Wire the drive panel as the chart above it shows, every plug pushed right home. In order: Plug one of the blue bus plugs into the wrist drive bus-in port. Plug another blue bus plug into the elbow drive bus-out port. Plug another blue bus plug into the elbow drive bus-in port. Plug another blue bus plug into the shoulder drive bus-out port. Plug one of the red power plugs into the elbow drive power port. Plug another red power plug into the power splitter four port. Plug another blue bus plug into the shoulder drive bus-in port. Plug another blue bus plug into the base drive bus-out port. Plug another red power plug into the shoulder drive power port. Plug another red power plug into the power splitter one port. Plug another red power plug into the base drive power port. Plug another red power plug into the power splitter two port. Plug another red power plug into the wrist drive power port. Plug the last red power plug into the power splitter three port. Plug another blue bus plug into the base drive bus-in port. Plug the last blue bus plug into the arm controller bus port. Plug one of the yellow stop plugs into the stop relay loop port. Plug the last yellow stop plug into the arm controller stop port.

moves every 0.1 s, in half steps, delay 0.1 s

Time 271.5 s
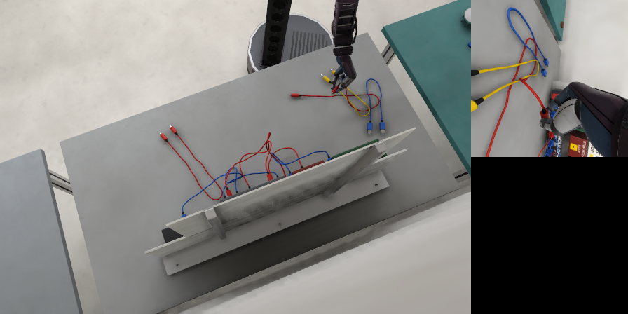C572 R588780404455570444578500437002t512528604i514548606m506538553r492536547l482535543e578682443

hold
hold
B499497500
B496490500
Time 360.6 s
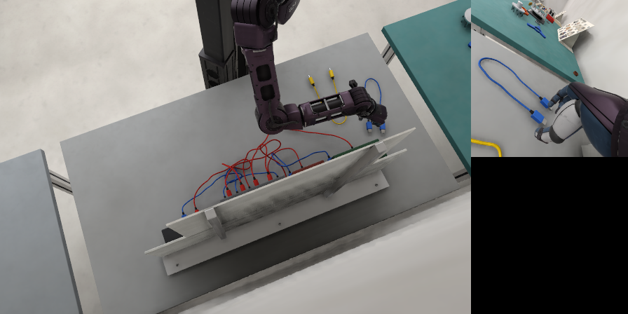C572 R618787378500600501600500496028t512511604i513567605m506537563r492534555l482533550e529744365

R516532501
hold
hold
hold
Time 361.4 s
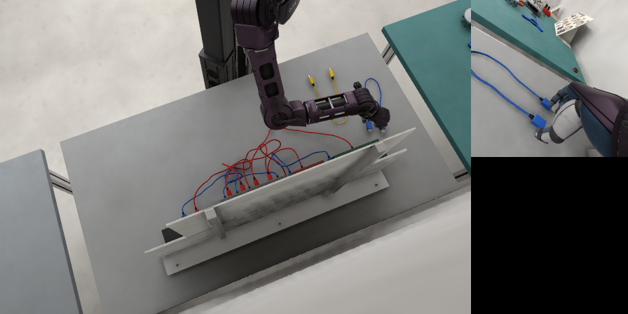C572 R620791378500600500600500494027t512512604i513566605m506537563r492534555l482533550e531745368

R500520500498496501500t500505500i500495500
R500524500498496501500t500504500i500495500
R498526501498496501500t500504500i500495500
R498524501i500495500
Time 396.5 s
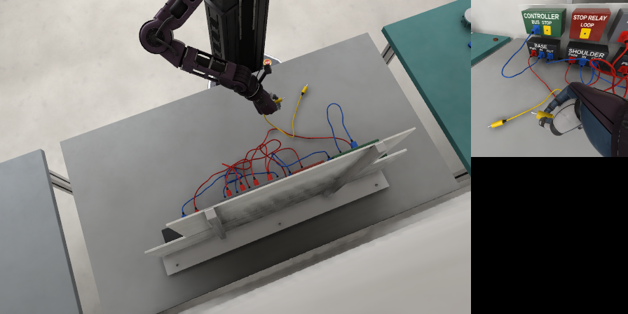C572 R533774389549576543530532410002t514528604i513548605m506538553r491536547l482535543e445711414

R486500494509542504500
R495500498506530504500
Rt502518493i503482492l500501500
Rt502511497i502488496
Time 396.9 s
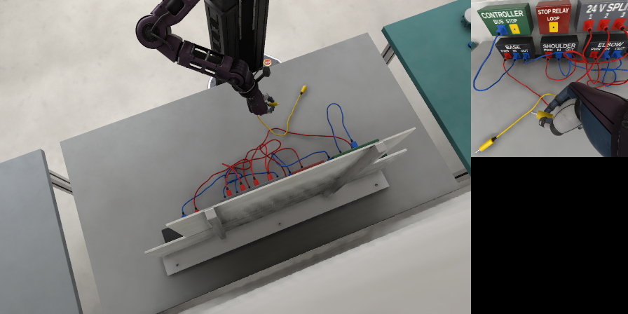C572 R531774387557575534505538408002t514528604i514548605m506538553r491536547l482535543e444715418

R503500501500500500500
hold
hold
hold
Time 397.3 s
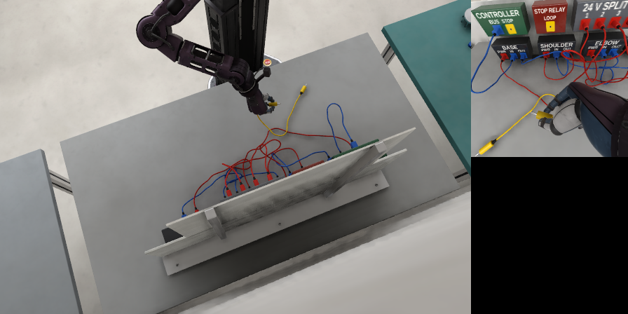C572 R531774387557575534505538408003t514527605i514548605m506538553r491536547l481535543e444715418

B500503506
B500509520
B499517537
B499524551
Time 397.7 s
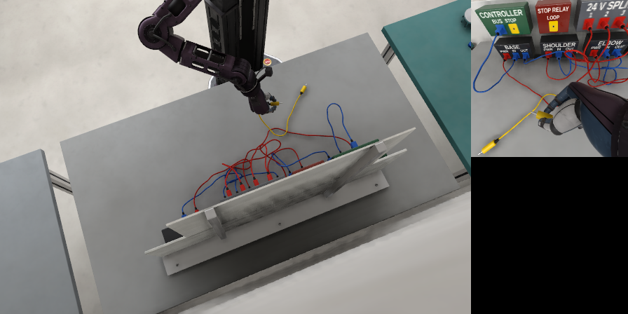C572 R536774389556574536509538408003t514527605i514548605m506538553r491536547l481535543e451715417

B499529561
B498531566
B498531565
B498528559
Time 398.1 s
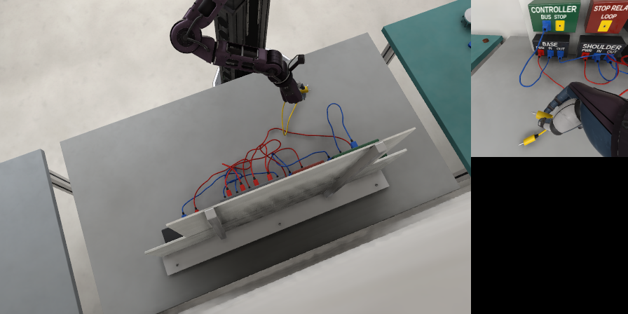C572 R565774403548575546525538411003t514527605i514548605m506538553r491536547l481535543e476715414

B499523550
B499516535
B500508518
hold
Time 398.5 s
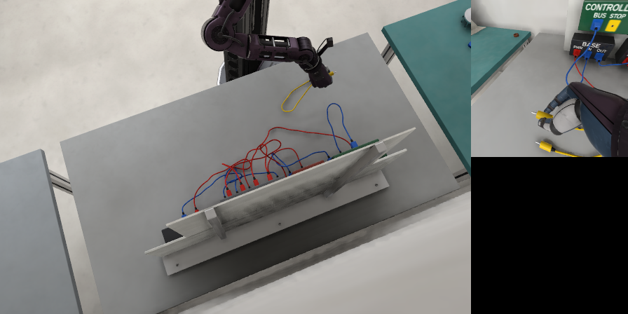C572 R583774416542575552537538415003t514527605i514548605m506538553r491536547l481535543e491715414

hold
hold
hold
hold
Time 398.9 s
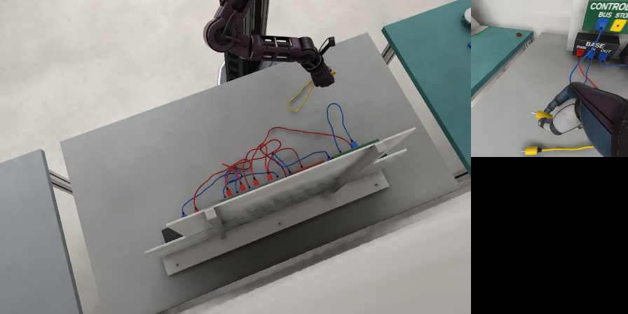C572 R583774415542575552537538415003t514527605i514548605m506538553r491536547l481535543e491715414

hold
hold
R496500497504518503500
R492498493509538504500
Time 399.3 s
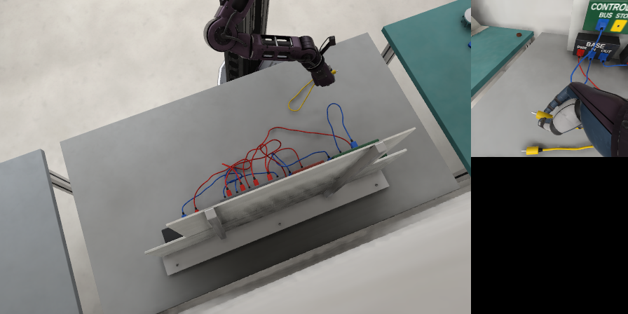C572 R583774415542575552536538415003t514527605i514548605m506538553r491536547l481535543e490716415

R477496478513560504500t502512496i502489496
R464494456515572503500
R447490431517576503500t502514495i502487495
R435488412516576501500t502516494i502485493
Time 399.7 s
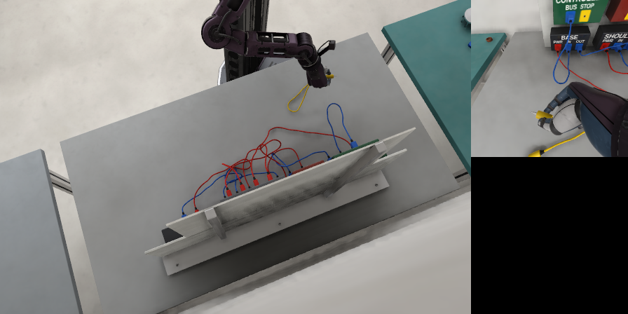C572 R579773410557572540505546411003t515527605i514548606m506538553r491536547l481535543e487721422

R429488399515574499500t502518493i503482492e472496528
R431486396514570497500t502520492i504481491
R434486392513566495500t502522491i504479490
R436484391512564494500t502523490i505478489
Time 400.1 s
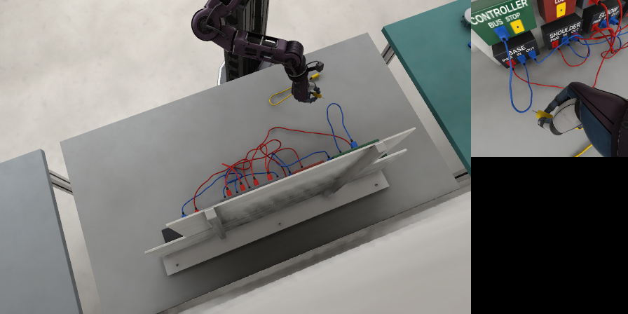C572 R564770388573567513460557428002t515528604i513548605m506538553r491536547l481535543e481721429

R439484390512562492500e506502495
R443484388510562493500e514500484
R450484384509560491500e525502474
R456482383506560490500e536504464
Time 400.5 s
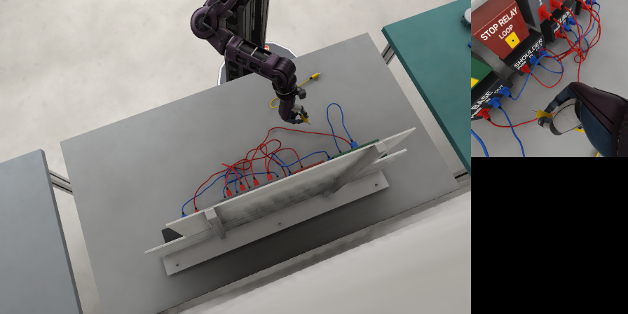C572 R553768369576564490440564451002t515528604i513548605m506538553r491536547l481535543e482721428

R471484387506554490500e544498455
R488484394504546491500
R505486412502528495500
R513488433t500523490i504477489
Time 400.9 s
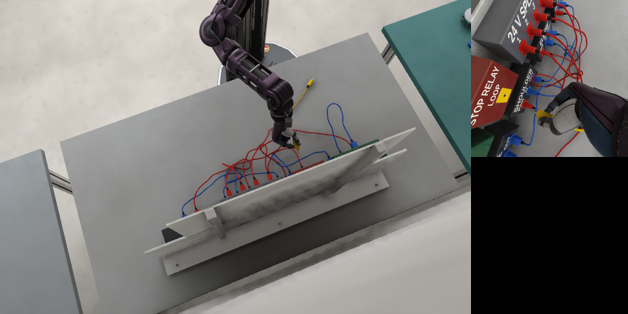C572 R546765345573560466432570479002t515528604i513548605m506538553r491536547l481535543e490721420

R512492462
R506494486
Rt501520493i503479491
Rt501512496i501486495
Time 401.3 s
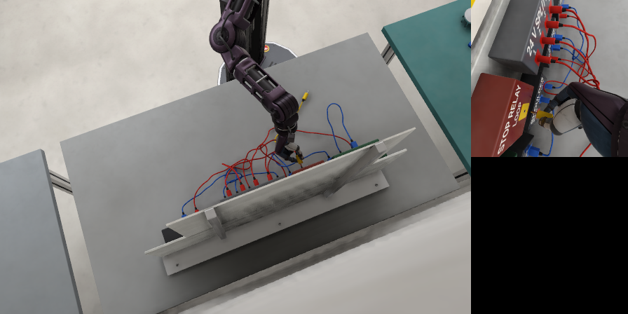C572 R548763336571559462432571482002t513529604i515549606m506538553r491536547l481535543e496720414

Rt502510497i501488496
R504498498502502504500
R506496495507504505500
R507494492509504504500
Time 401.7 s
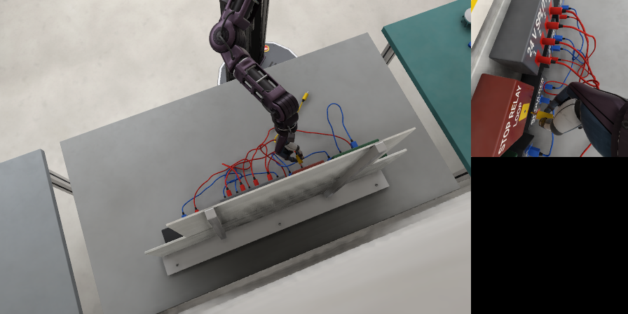C572 R548763336570560462431570483003t513528604i514549606m506538553r491536547l481535543e497719413

R505496493
R504498494
R504498495
R504498495
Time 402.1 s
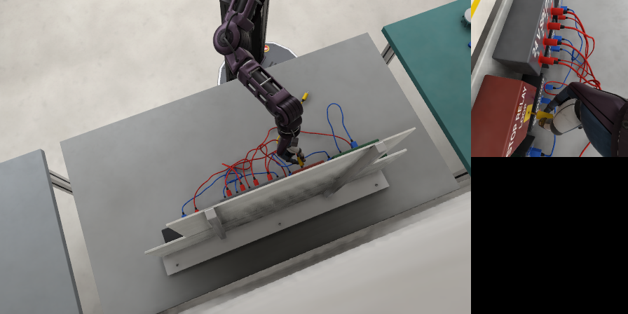C572 R549763334569562463430570487003t513528604i514549606m506538553r491536547l481535543e499718411

R504498494
R504498495503502501500t503511497e508490489
R506498495505506502500e511482483
R504496495506508504500e511482483
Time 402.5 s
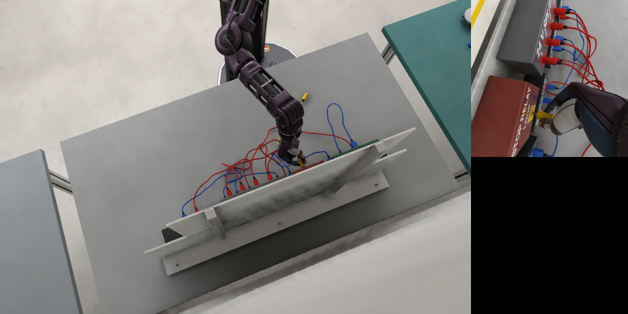C572 R549763333569563464429570488003t513527604i514549606m506538553r491536547l481535543e501716409

Rt504514495i501486494
Rt504517494i502484493
Rt505519493i503482493
R502500499t505521491i504481491
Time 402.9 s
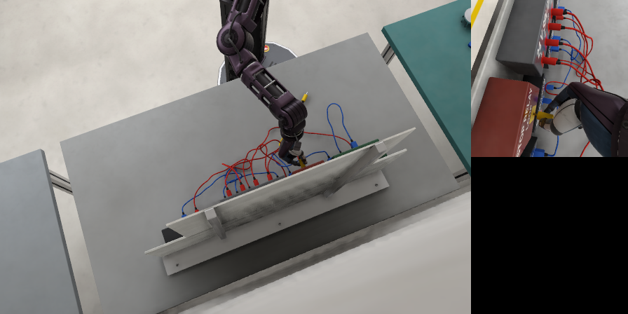C572 R549762332567565463428569492002t513527604i513548605m506538553r491536547l481535543e501715408

Rt506527488i505476487
R503502496496496497500t506528487i504472485
R501502497494494496500t507529486
R503502492499498494500i506473485
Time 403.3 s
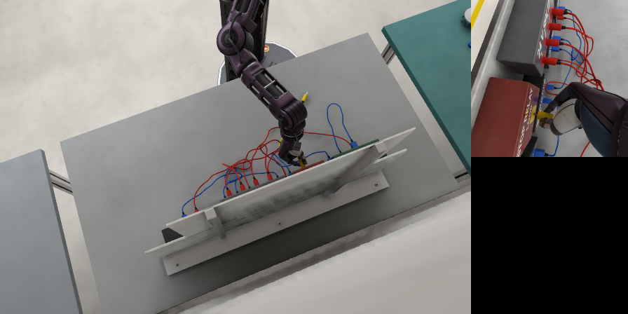C572 R550763332568564463429570490002t513528604i514548605m506538553r491536547l481535543e501715408

R504500491508504494500
R508500489512508494500
R509500487514510493500e525488483
R510500484516512492500e526480480
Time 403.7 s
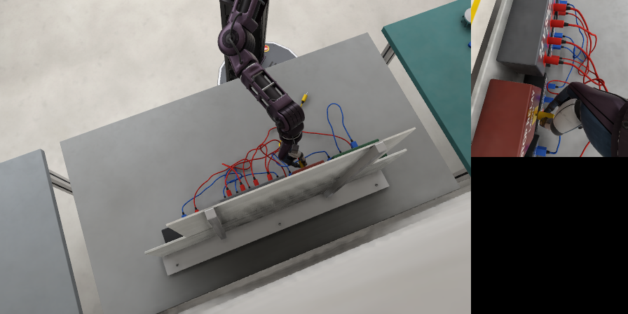C572 R550763331570562465432573495001t512529604i513548605m506538553r491536547l481535543e504714406

R511498481514512493500e527476477
R512498480511508495500
R511498483505506497500t511527487
R511498486
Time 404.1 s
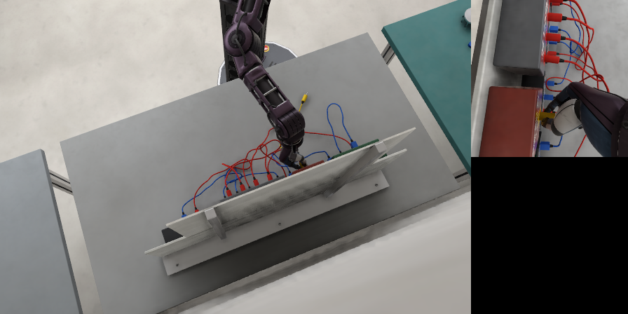C572 R550762329570563466435576506000t509531603i513549606m506538553r491536547l481535543e508711403

R510500488
R504502495488494504500t507525488i506470484
R501502502479486508500
R499504507478484509500
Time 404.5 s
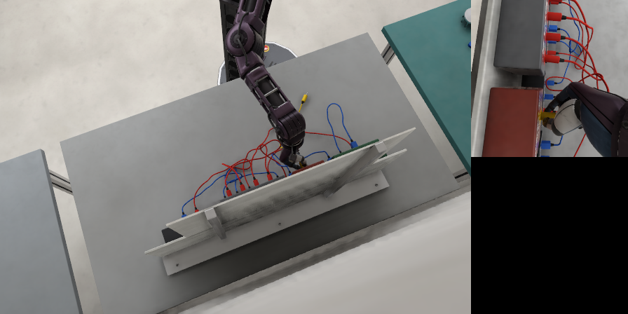C572 R550762329570563465435576505000t508531603i513550606m506538553r491536547l481535543e507711403

R498502510483486506500
R500502509489492505500
hold
hold
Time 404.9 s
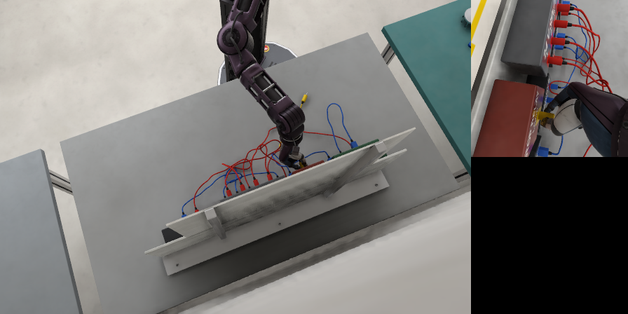C572 R550763330570562464431572490001t511530604i514549606m506538553r491536547l481535543e501711406

hold
Rt502514495i502485494
Rt499500500i499500500
Rt500498500i500502500
Rt500497500i500504500
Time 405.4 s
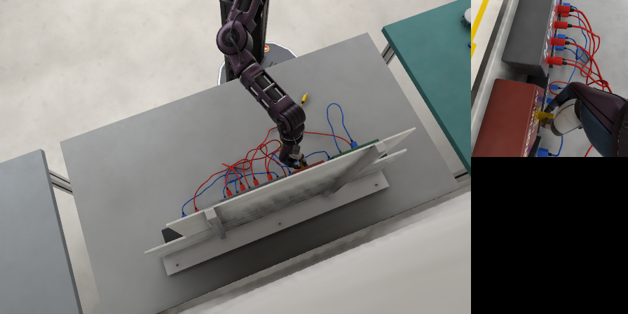C572 R550763330569562464431571490003t511527604i513549606m506538553r491536547l481535543e501711406

Rt501491500i500511500m500500502r500500501l500500501
Rt501482500i500518499m500498504r501497503l501498504
Rt502485500i500515499m500499506r500498505l500499503
Rt501492500i499508499m500500505r500499503l501498505
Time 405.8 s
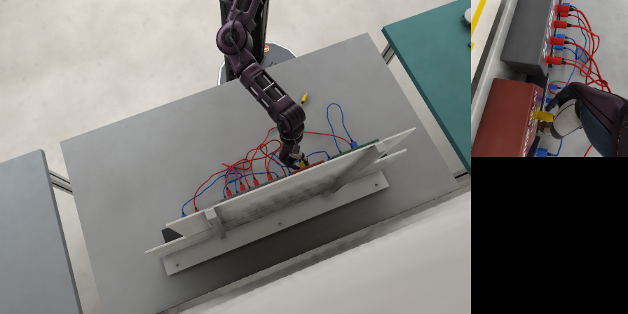C572 R550763330569562464431571490021t512516604i513563605m506536555r492534549l482534545e501711406

Rm500500505r500500502l500500503
Rm500500504r500500502l500500501
R497492513l500500501
R490484530r500500502
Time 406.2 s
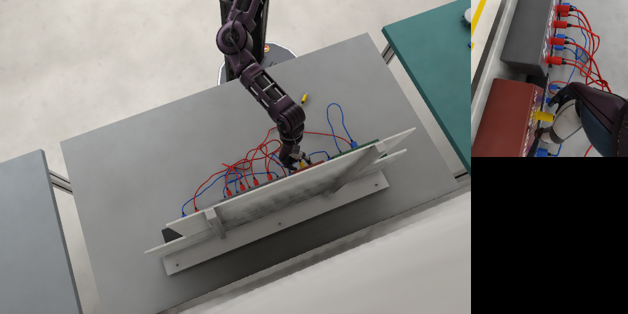C572 R550763330569562464431571490028t512511604i512567605m506536561r492534552l481534548e500711406

R482474552500496500500r500500502
R476466573498492501500l501500501
R471468589496476506500r500500502
R470476600493456513500
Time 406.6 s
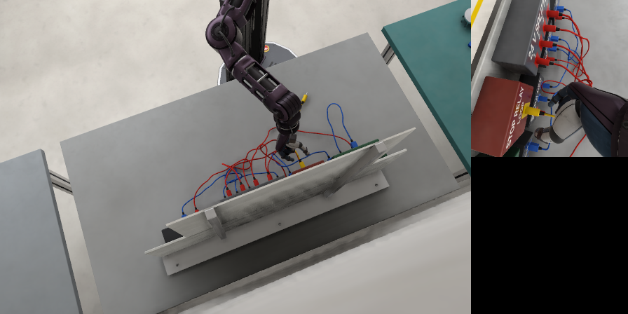C572 R547759339570562465431571488028t512511604i512567605m506536562r492534554l482533549e492710411

R475488600489438517500l500499501
R482504592485428519500e441498559
R489516580481424516500
R495520565480426514500e465508549
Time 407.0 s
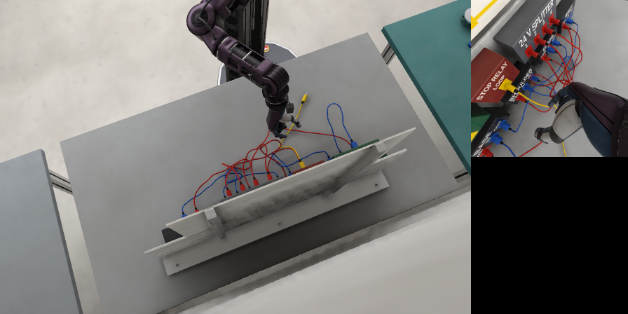C572 R542757360572569490436560453028t512511604i512567605m506536562r492534555l482533550e477711426

R499520550480432510500e480522544
R501520538481436507500e491532540
R503516528482442505500e497532533
R505512518484446504500e502530526
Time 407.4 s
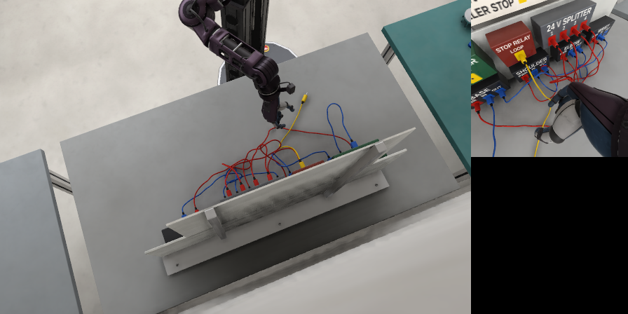C572 R541761370566574513461548421028t512511604i512567605m506536562r492534555l482532550e474716434

R503508510486456503500
R503504505488466499500
R502502504493478499500
hold
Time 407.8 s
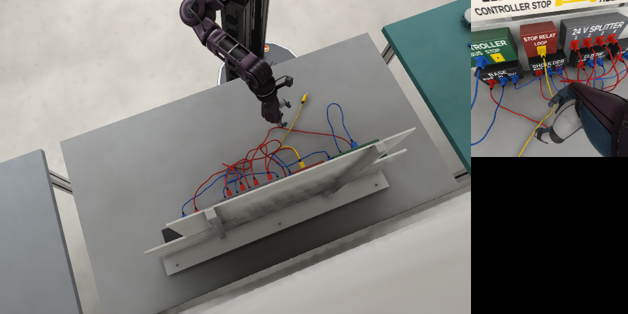C572 R541762372560576524485540409028t512511604i512567605m506536562r492534555l482532550e474717436

hold
hold
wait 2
R504500500
hold
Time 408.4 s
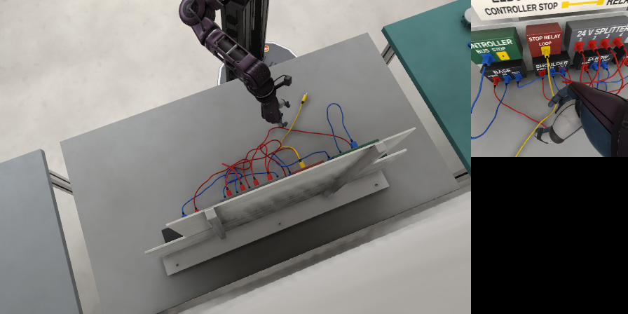C572 R541762372560576524487539409028t512511604i512567605m506536562r492534555l482532550e474717436

hold
hold
B501501500
B506508500
B515519499
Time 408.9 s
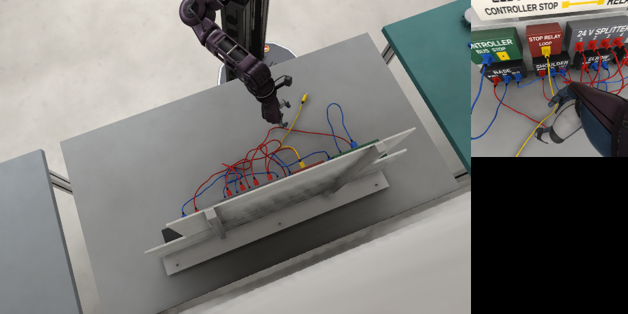C572 R541763372560576524487539409028t512511604i512567605m506536562r492534555l482532550e475717436

B524529498
B527533498
B524530498
B515519498
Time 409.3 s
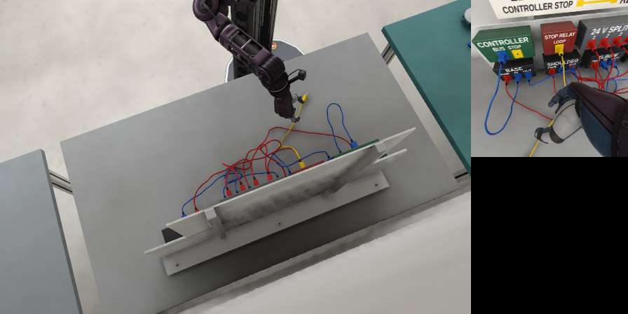C572 R557762379559577524487539409028t512511604i512567605m506536562r492534555l482532550e490717443

hold
hold
hold
hold
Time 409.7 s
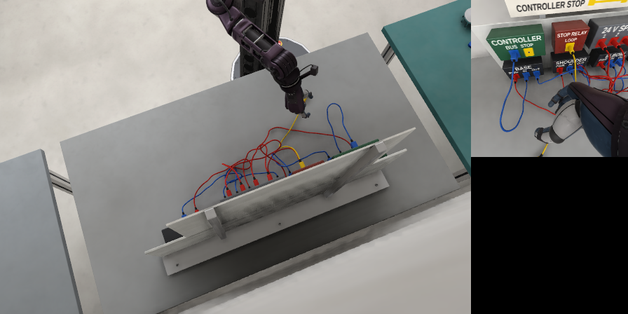C572 R558763379560576524486539409028t512511604i512567605m506536562r492534555l482532550e492717443

hold
hold
hold
hold
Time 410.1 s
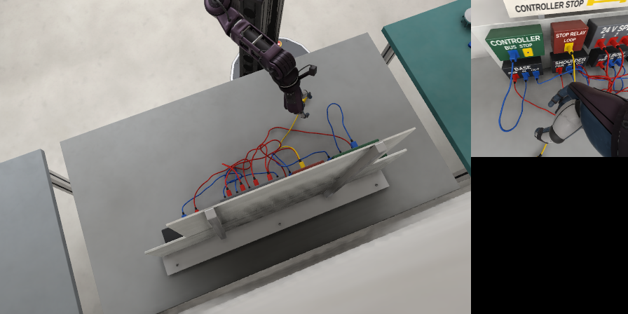C572 R559762380560577524486539409028t512511604i512567605m506536562r492534555l482532550e492717443

hold
hold
hold
R503500501496488500500
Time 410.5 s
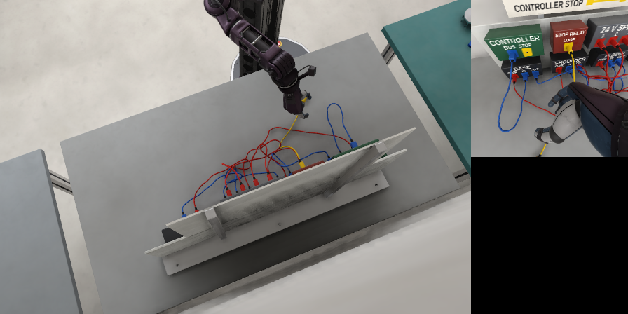C572 R559762380560576524486539409028t512511604i512567605m506536562r492534555l482532550e492717443

R502502504491476500500
R504504507487464497500
R504506512487456496500
R504510516486454494500
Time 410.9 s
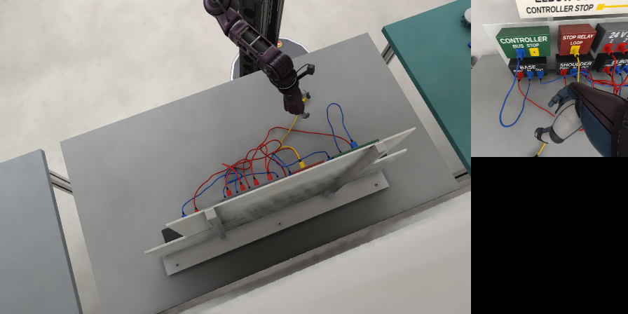C572 R559763381556578530503534406028t512511604i512567605m506536562r492534555l482532550e491716443

R504514521486454494500
R504518525487456493500
R503520528487456493500
R504524529487456491500
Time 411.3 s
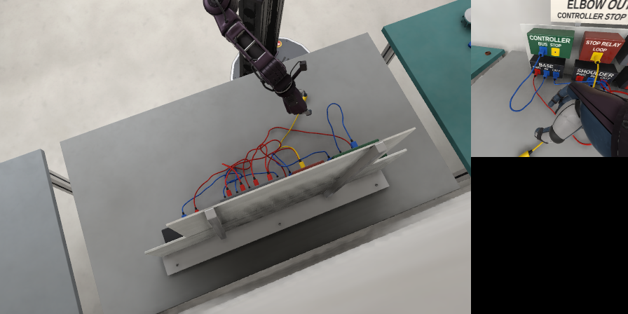C572 R559766385549578539533524409028t512511604i512567605m506536562r492534555l482532550e491718444

R505526531488454490500
R504528534490454489500
R505534536489454488500
R506538538491452487500
